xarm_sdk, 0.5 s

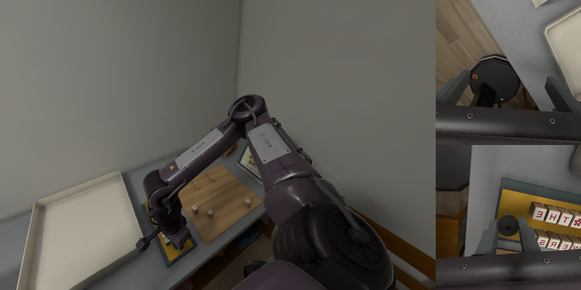R 393 -173 67, 0 0 -100, 100 9 0, 28. L 444 267 292, 0 0 -100, 67 -75 0, 110. Base. Camera 114 -66 668, 54 -61 -58, -75 -66 0
right.set_servo_cartesian([392.6, -173.1, 66.7, 179.8, 0.2, 95.4])
right.set_gripper_position(214)
left.set_servo_cartesian([443.7, 267.5, 291.7, -179.9, 0.1, 41.7])
left.set_gripper_position(850)
base.move(0.0, 0.0, 0.0)

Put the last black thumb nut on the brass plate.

right.set_servo_cartesian([392.3, -174.8, 64.4, 179.8, 0.2, 95.3])
right.set_gripper_position(0)
left.set_servo_cartesian([443.5, 267.3, 291.8, -179.9, 0.1, 41.7])
base.move(0.1, 0.0, 0.0)
